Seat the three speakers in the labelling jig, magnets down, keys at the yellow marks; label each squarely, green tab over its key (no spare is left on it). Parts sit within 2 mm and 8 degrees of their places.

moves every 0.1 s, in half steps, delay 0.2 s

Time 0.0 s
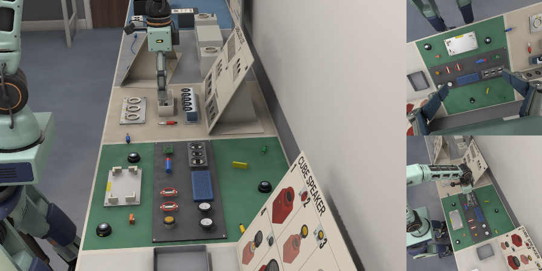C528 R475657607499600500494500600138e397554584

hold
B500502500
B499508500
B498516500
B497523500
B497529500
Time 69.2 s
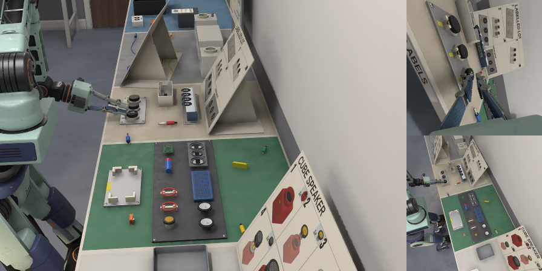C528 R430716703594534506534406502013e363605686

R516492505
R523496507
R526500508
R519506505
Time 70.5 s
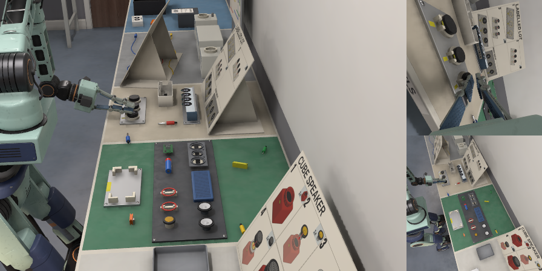C528 R435716705594534506534406502012e366605686

R511484501
R534484509
R561490517
R583498522
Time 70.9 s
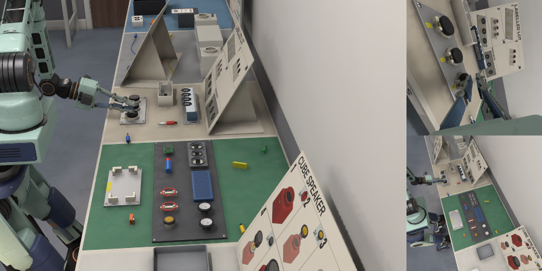C528 R437713705594534506534406502013e368603685

R594504524
R601504526
R598506526
R589508520
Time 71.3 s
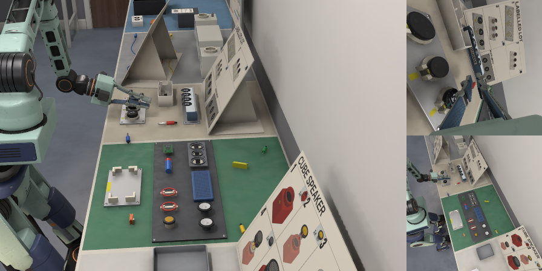C528 R455713710594534505534406502013e378605687

R577510515500498500500
R557510509
R544510504
R525508503
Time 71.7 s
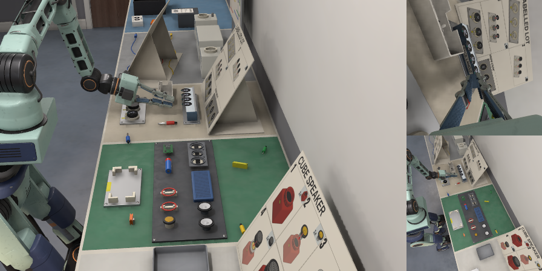C528 R473715714594534505534406502013e387609688

R514504502
R506500501
hold
hold
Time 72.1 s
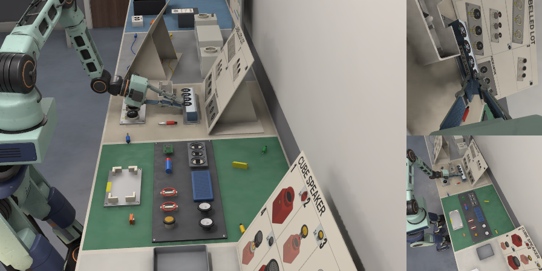C528 R478717715594534506534406502013e389611688

hold
hold
R500500500500500500487
hold
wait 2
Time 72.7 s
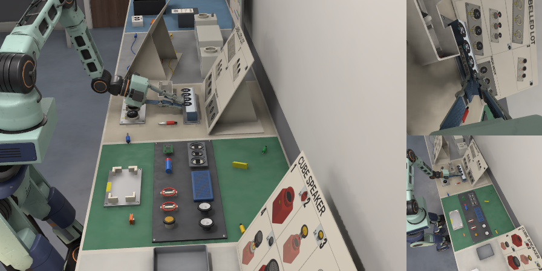C528 R479716715594534506534406502006e389611688

hold
hold
R498498501
R498494501
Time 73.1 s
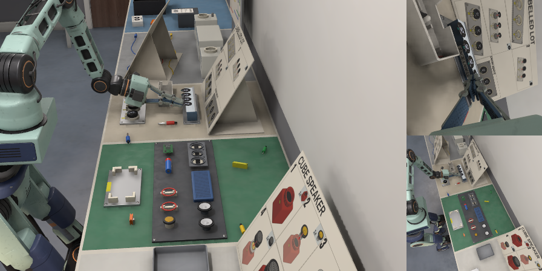C528 R479716715594534506534406502000e389611688

R497488500
R493482500
R480480503500500497500
R458484507501500494500
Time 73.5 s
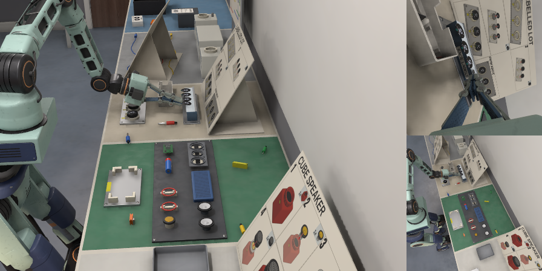C528 R478714715594534506534406502000e389608687

R432490509500502490500
R413496511499502488500
R403500514500500487500
R403500514501500489500
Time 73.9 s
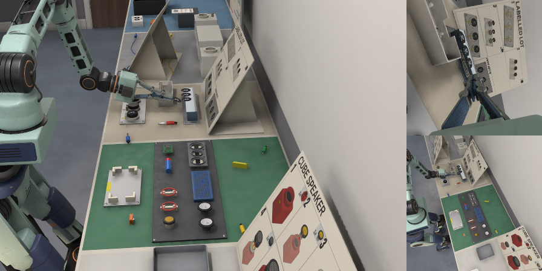C528 R464711717596529506529404502000e380608688

R401502515501502489500
R404500513500502487500
R405502514500500487500
R416504512500500490500
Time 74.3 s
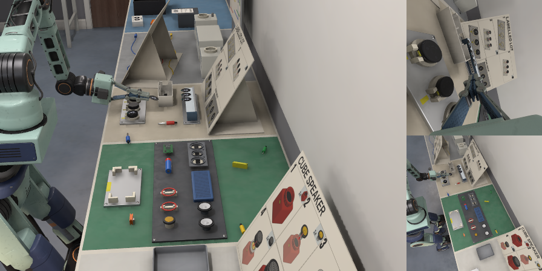C528 R443711720598520506520402501000e367613690

R432510509500500493500
R454518505501500494500
R476522501
R488524501
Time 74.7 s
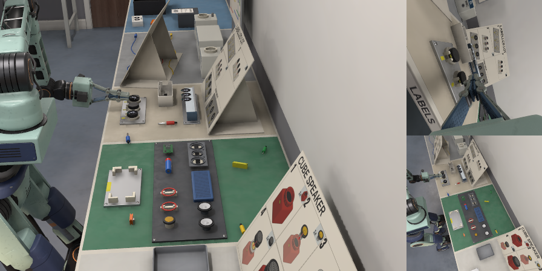C528 R428713722599514506514401501000e358620690

R493522500
R496516501
R497508500
hold
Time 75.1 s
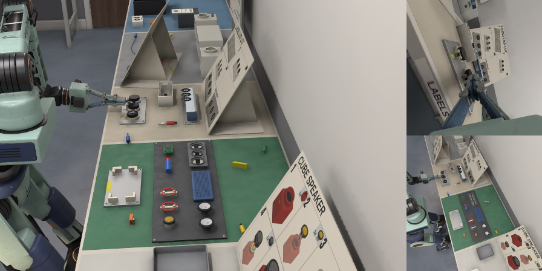C528 R426718722599514506514401501000e357624691

hold
hold
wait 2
R500500500500500500510
R500500500500500500507
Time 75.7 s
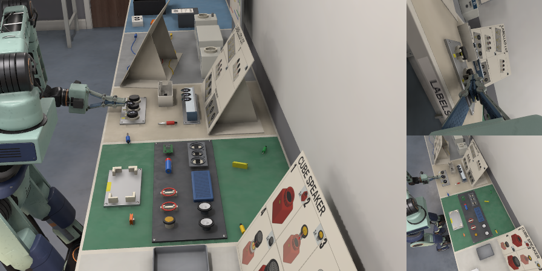C528 R426718722599514506514401501000e357624691

hold
hold
R500502500
R500506503
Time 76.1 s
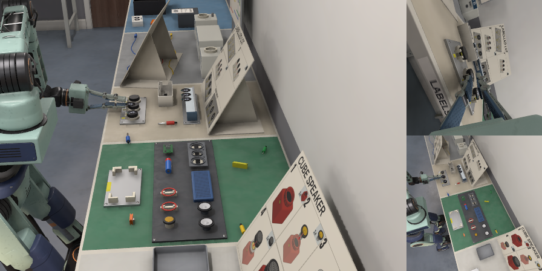C528 R426718722599514506514401501013e357624691

R500508503
R500506500
R499506498
hold
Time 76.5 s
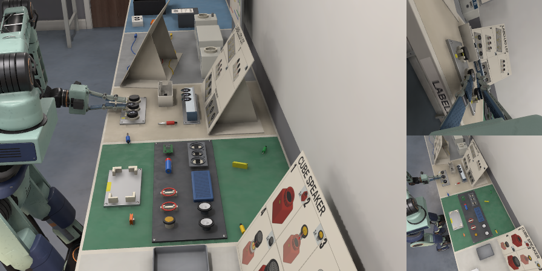C528 R426719722599514506514401501013e357626691

R494502499
R492500499
R492498496
R495494494
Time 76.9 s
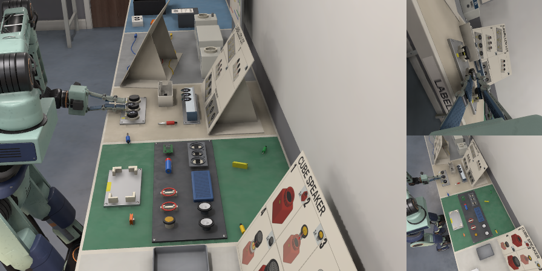C528 R425720722599514506514401501013e357626691

R498490494
R501486494
R502488499
R502494499
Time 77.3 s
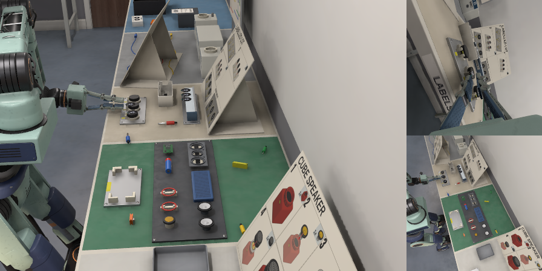C528 R424718721599514507514401501013e356624691

hold
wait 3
R501500502
R503500500
R504500499
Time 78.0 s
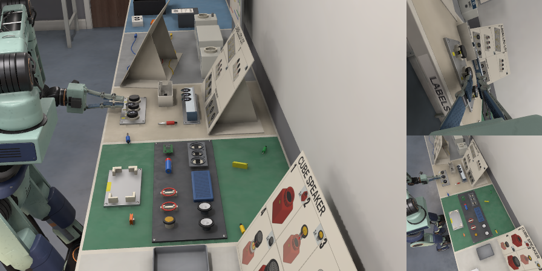C528 R425717721599514506514401501013e356623691

R507500500
R507500500
R507500500
R506498501500500503500
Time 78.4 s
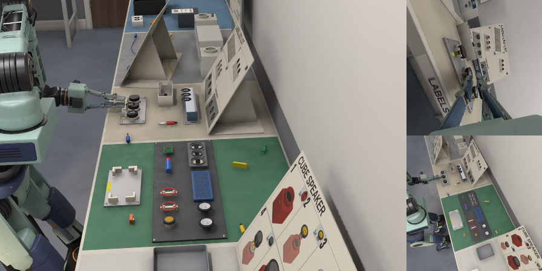C528 R426717720599514506514401501013e357623691

R506498501500500507500
R506498501499500511500
R506496501498500514500
R507496500499500516500
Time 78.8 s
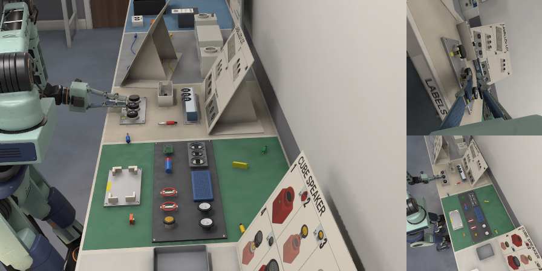C528 R427717721598519506518402501013e359620690

R507496500499500518500
R507498500499500518500
R506498501498500514500
R503500500499500508500
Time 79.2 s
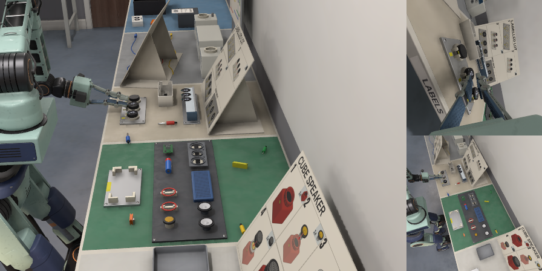C528 R429716720595531506531405502013e364611688

R500500500
hold
hold
hold
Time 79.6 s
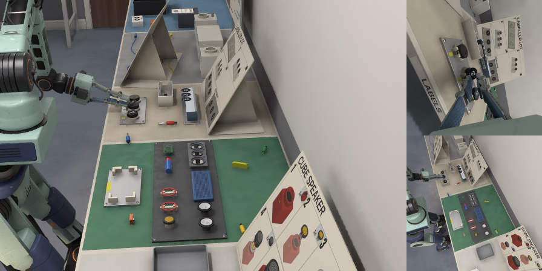C528 R429716720594534506534406503013e365609688

hold
hold
hold
hold
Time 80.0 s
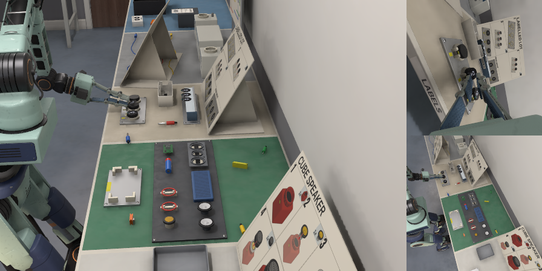C528 R429716721594534506534406502013e365609688

hold
hold
hold
hold
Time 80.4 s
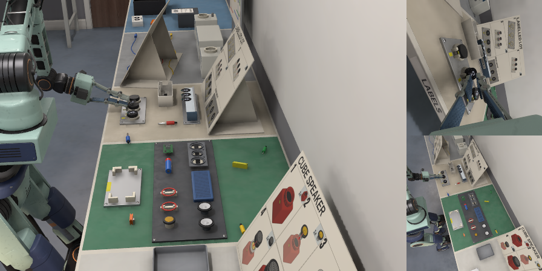C528 R429716720594534506534406502013e365609688

hold
hold
R500498500
R500496500
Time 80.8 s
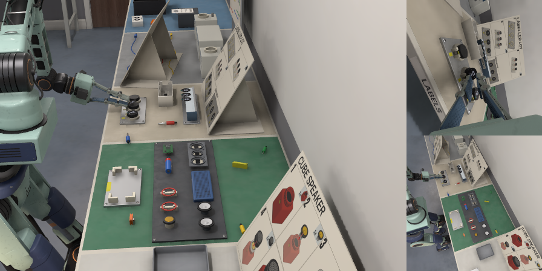C528 R429716720594534506534406502013e365609688

R500494500
R500490500
R494480502500500503500
R488470504499500506500
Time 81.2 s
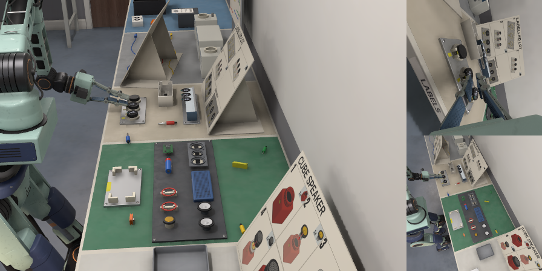C528 R429715721594534506534406502013e365607687

R485468504500500507500
R486472505500500510500
R491482504
hold
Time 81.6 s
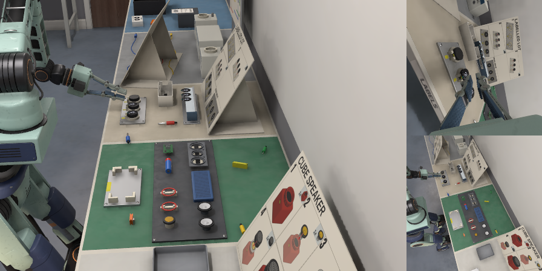C528 R426708721592540506539408503013e367599684

hold
hold
R506496501499500511540
R511494501498500527540
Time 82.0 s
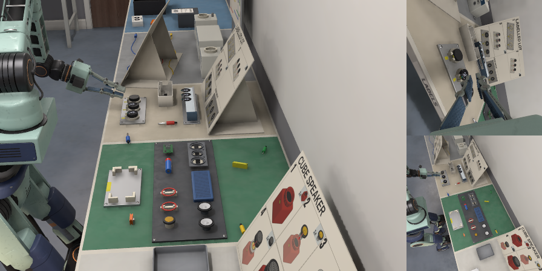C528 R426708722591540506540409503013e367598683

R524488499496502548540
R531486501494502565539
R533490500495500572500
R530498503497500572500
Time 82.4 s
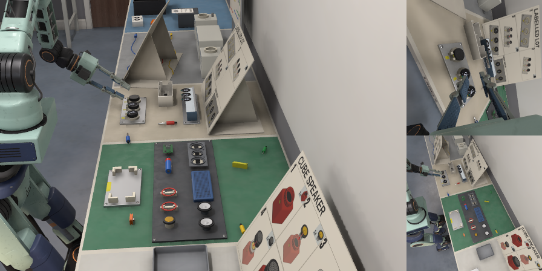C528 R430706722574568503568426505047e382584673

R524502505499500561500
R516510505498498547500
R510514503499498538500
R510518500498500537500
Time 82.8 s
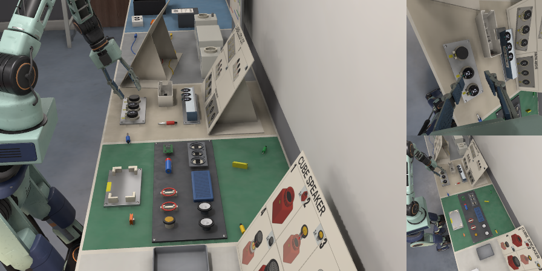C528 R434706722538593502592462506060e404578660

R509520498497500535500e613546464
R509524498497500535500e654582445
R512524499498500534500e671618430
R513516500501502524500e625606442
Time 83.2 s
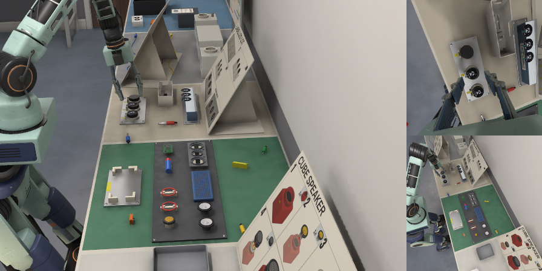C528 R436710722512599499599488507060e428588652

R508510501503502513500e561564468
R501508502e520526490
hold
hold
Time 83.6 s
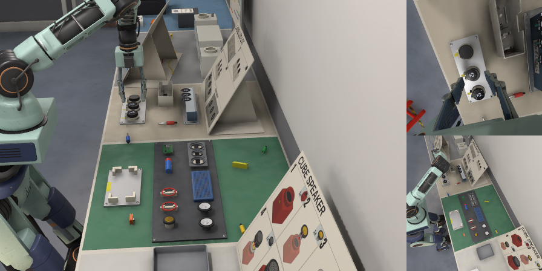C528 R437713722500600500600500506060e445603644

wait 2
R500506500
R500510503
R500512503
R501512502
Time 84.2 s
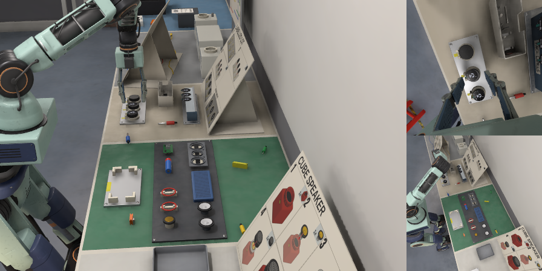C528 R438714723500600500600500506060e445603645

R500512500
R500510500
R503504500
hold
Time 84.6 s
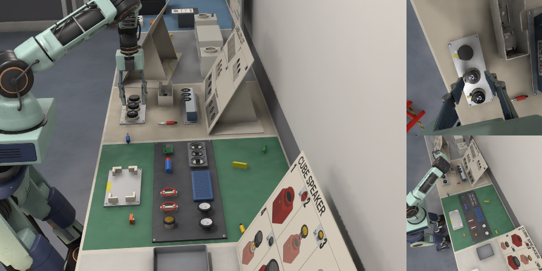C528 R438716723500600500600500506060e445605646

R504500502
R504500502e507510500
hold
R504500499
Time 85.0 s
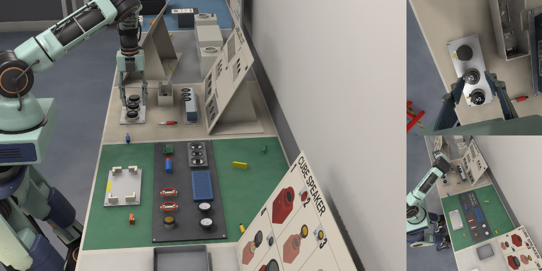C528 R438717723500600500600500506060e446606646

hold
R503500500498500501500
hold
hold
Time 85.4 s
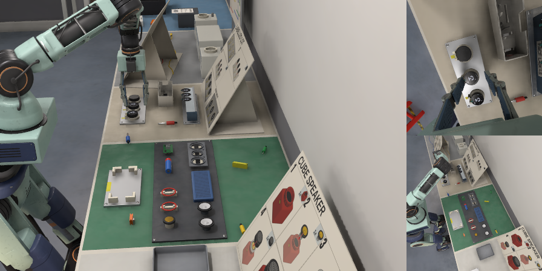C528 R439716723500600500600500506060e446606645

hold
R497500500
Re503504498
hold
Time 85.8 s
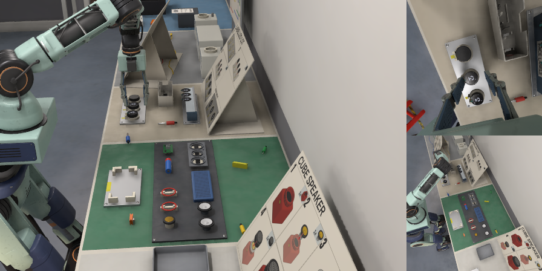C528 R439716723500600500600500506060e446607646

hold
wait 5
R499498498
R498492497
R498486497
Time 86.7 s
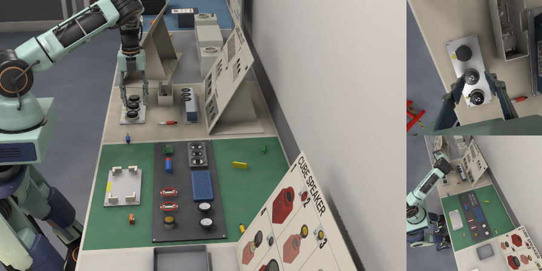C528 R439716723500600500600500506060e447607645

R499482498
R499478498
R500480500
R500486500
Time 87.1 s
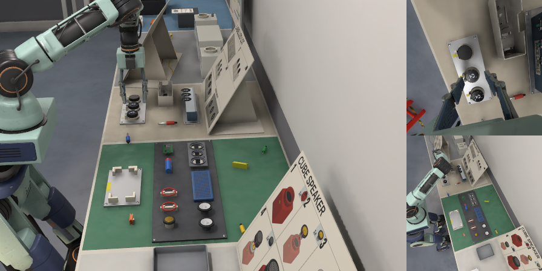C528 R438713723500600500600500506060e446605644

R498494501
R498498501
hold
hold
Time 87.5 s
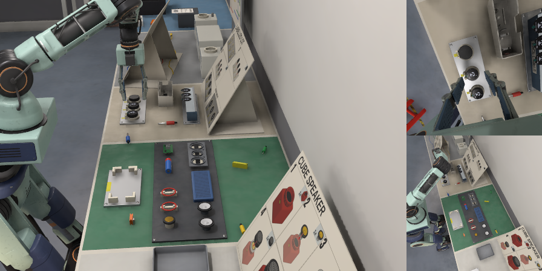C528 R438711723500600500600500506060e446604644

R494498499501500489460
R486496498502500473460e468464517
R473492498504500452460e434442543
R465490497503500435462e401436571
R462492496503500425500e383456594
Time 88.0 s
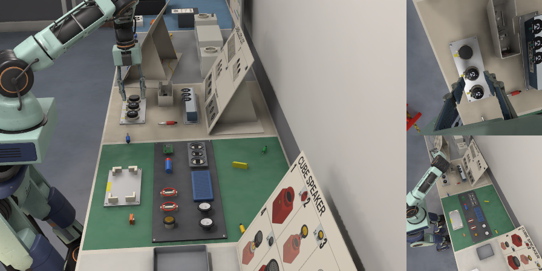C528 R436710722514599501599486506045e439596648

R469498496505500421500e381496608
R479504496506500420500e386538615
R484512495505500421500e389574615
R489516496503502432500e406590597
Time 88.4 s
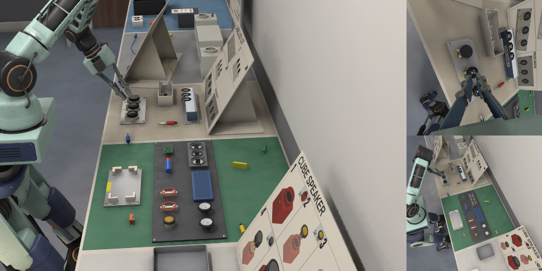C528 R430709721564577504577436505013e414594670

R493518498503500445500
R498518497502500463500
R500518497501500479500
R502514499500500490500
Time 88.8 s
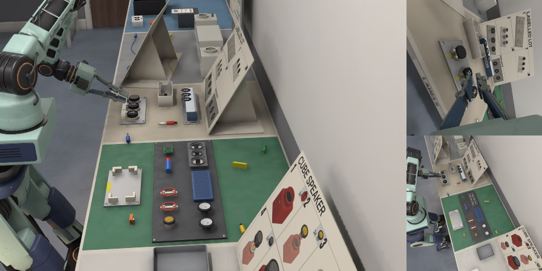C528 R428713721591541506541409503013e398611686

R500510500499500496500
hold
hold
hold
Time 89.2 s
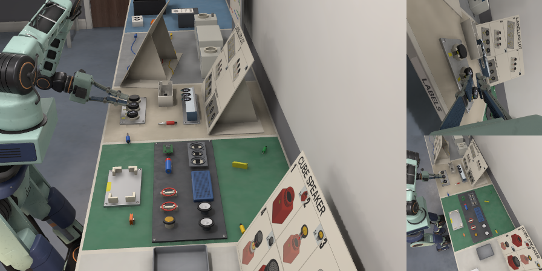C528 R428715721594534505534406502013e396616688

hold
R500502500
hold
hold
hold
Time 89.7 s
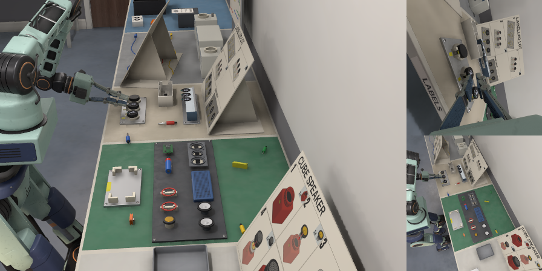C528 R428716721594534505534406502013e396616688

R500494500
R500488500503500500500
R502486506510500500500
R508488514523500500500
R517494522537500502500
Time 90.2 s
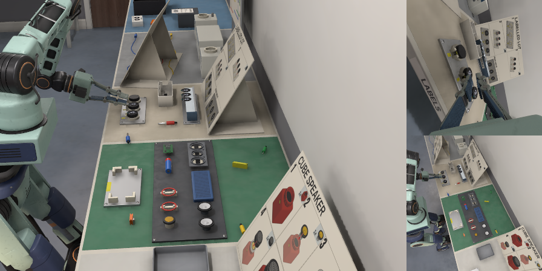C528 R428714721594534507534406499013e396614687

R523498527548500504500e521500494
R524500532551500504500
R523502530550500502500
R516510521534500502500
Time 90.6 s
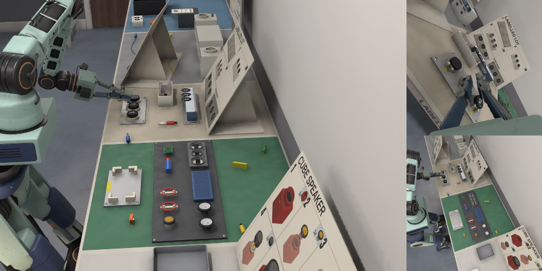C528 R432713727593532517536412469013e399613686

R507518510516498501500
R501520502506498501500
R500518500
R500510497500500500500
